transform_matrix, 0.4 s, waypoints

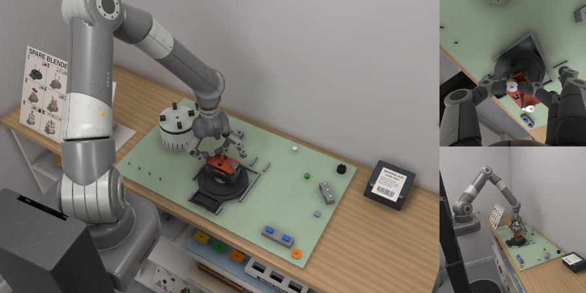R 517 -42 121, -5 -4 -100, 74 -67 -1, 18, tips 0 -23 157, 30 100 175, 0 18 160, -30 94 176. Base. Camera -338 -505 1197, 61 31 -73, 43 -90 -2
matrix: 0.672 0.739 -0.052 0.517 0.738 -0.674 -0.041 -0.042 -0.065 -0.011 -0.998 0.121; gripper: 0.018; thumb: 0.000 -0.023 0.157; index: 0.030 0.100 0.175; middle: 0.000 0.018 0.160; ring: -0.030 0.094 0.176
base: 0.000 0.000 0.000

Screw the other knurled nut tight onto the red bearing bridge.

matrix: 0.900 0.432 -0.063 0.517 0.432 -0.902 -0.018 -0.042 -0.064 -0.011 -0.998 0.121; gripper: 0.019; thumb: 0.000 -0.025 0.157; index: 0.030 0.099 0.175; middle: 0.000 0.019 0.160
